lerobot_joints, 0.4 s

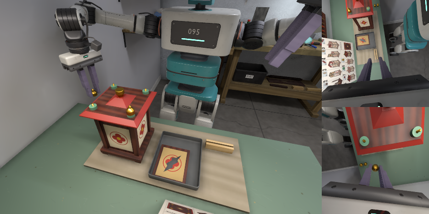R joints 113 59 -106 100 -78 92 -39, 457 -325 217, 0 0 -100, 98 -21 0, 25. L joints 138 62 -101 101 -49 102 -36, 374 258 409, 3 -31 -95, -99 -11 0, 28. Torso joints 371. Base. Camera 840 122 552, -73 -28 -62, -37 93 1
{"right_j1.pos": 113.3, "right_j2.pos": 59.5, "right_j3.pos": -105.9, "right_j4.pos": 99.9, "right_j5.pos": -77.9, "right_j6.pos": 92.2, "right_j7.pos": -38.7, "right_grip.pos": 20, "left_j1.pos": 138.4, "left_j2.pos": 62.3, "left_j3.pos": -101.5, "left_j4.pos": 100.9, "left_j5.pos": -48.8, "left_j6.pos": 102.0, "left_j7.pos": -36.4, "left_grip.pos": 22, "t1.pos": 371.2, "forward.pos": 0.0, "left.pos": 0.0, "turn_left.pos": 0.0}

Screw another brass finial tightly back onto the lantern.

{"right_j1.pos": 114.7, "right_j2.pos": 48.6, "right_j3.pos": -101.9, "right_j4.pos": 88.1, "right_j5.pos": -74.0, "right_j6.pos": 97.4, "right_j7.pos": -90.8, "right_grip.pos": 15, "left_j1.pos": 138.5, "left_j2.pos": 62.2, "left_j3.pos": -101.4, "left_j4.pos": 100.7, "left_j5.pos": -48.7, "left_j6.pos": 102.1, "left_j7.pos": -36.4, "left_grip.pos": 22, "t1.pos": 370.4, "forward.pos": 0.0, "left.pos": 0.0, "turn_left.pos": 0.0}
